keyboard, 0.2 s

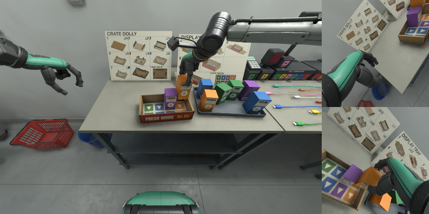R 108 266 411, 0 100 -1, -12 1 99, 55, tips 15 12 124, 24 82 125, 7 81 125, -10 42 56, -22 42 51. L -341 251 331, 0 100 0, -44 0 -90, 42, tips 15 -19 124, 24 -75 125, 7 -75 125, -10 -40 66, -21 -39 59. Base. Head 0 38. Camera 437, 0 74 67, 100 0 0

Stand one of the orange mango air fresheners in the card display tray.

R> a1 f20 w1 x15
